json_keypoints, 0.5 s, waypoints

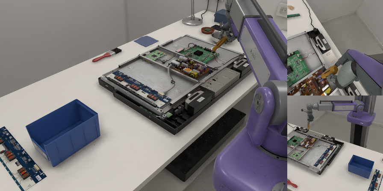R 514 -479 1055, 54 11 -84, -77 -34 -54, 2, tips 16 31 121, 16 63 122, 7 32 70, -8 29 65, -17 31 57. Camera -45 626 1596, 57 -56 -59, -71 -70 -2
{"arm": {"points": [449.0, -491.5, 1155.1, 522.1, -475.1, 1060.8, 505.3, -482.5, 1049.0], "thumb": [15.8, 31.1, 121.4], "index": [16.0, 63.5, 122.4], "middle": [6.9, 32.5, 70.1], "ring": [-7.8, 28.7, 64.5], "little": [-16.9, 30.8, 57.0]}}

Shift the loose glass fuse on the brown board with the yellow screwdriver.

{"arm": {"points": [542.2, -479.2, 1191.5, 577.7, -462.5, 1077.7, 562.8, -475.0, 1072.9], "thumb": [18.8, 61.4, 107.3], "index": [21.9, 28.8, 107.5], "middle": [6.9, 32.4, 69.9], "ring": [-8.1, 28.9, 63.0], "little": [-16.4, 31.0, 58.1]}}
